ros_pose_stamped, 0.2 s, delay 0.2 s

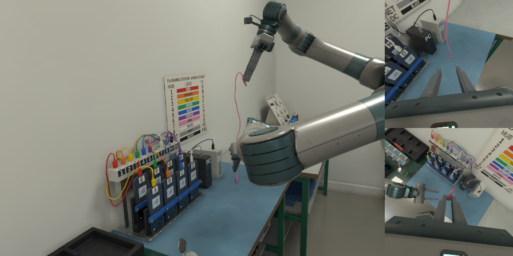R 589 4 515, 36 21 -91, 50 -87 0, 16. L 581 94 177, 41 -58 -71, -81 -59 0, 46. Base. Camera 223 1080 566, 49 -85 -21, -87 -49 -5
right_pose: {position: {x: 0.5887, y: 0.0037, z: 0.5151}, orientation: {x: -0.944, y: -0.250, z: -0.206, w: 0.055}}
right_gripper: {position: 0.0159}
left_pose: {position: {x: 0.5806, y: 0.0936, z: 0.1766}, orientation: {x: 0.823, y: -0.420, z: 0.340, w: 0.176}}
left_gripper: {position: 0.0460}
base: {forward: 0.0000, left: 0.0000, turn_left: 0.000}

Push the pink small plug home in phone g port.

right_pose: {position: {x: 0.5887, y: 0.0037, z: 0.5152}, orientation: {x: -0.944, y: -0.250, z: -0.207, w: 0.055}}
right_gripper: {position: 0.0000}
